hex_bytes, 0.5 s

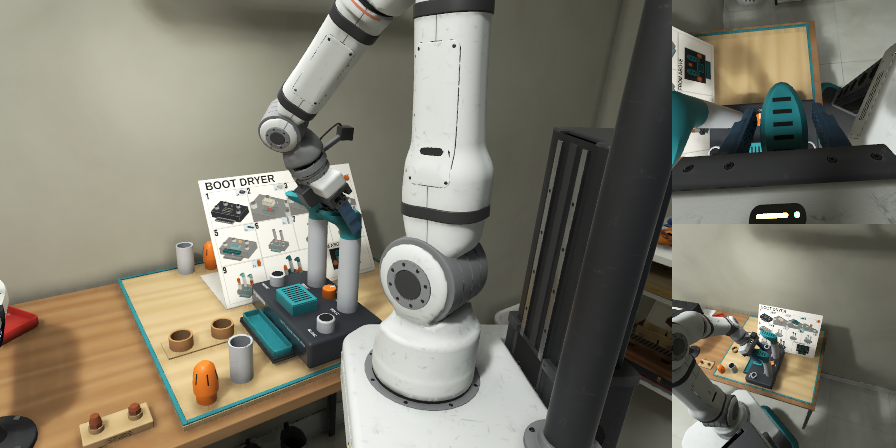R 25 306 844, 47 83 30, 54 -1 -84, 62. Base. Camera 574, 1 35 94, 100 -3 0

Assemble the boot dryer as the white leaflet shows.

8568295568298107B66E9800800800
